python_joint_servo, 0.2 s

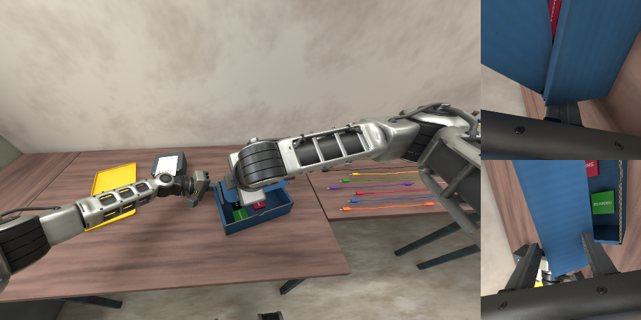R joints 83 27 -95 127 49 -84 -3, 394 -24 187, 50 14 -86, -83 -22 -52, 55. L joints 50 34 -81 74 134 -30 3, 498 29 37, 22 -86 -47, -12 45 -88, 0. Torso joints 444. Base. Camera 122 -7 541, 72 -6 -69, -9 -100 0
right.servo_j([1.453, 0.473, -1.658, 2.211, 0.859, -1.475, -0.045])
right.gripper.move(0.055)
left.servo_j([0.867, 0.597, -1.415, 1.290, 2.333, -0.524, 0.060])
left.gripper.move(0.000)
torso.move(0.444)
base.move(0.000, 0.000, 0.000)

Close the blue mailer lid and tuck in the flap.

right.servo_j([1.392, 0.475, -1.715, 2.216, 0.763, -1.456, -0.015])
left.servo_j([0.868, 0.597, -1.415, 1.291, 2.332, -0.524, 0.061])
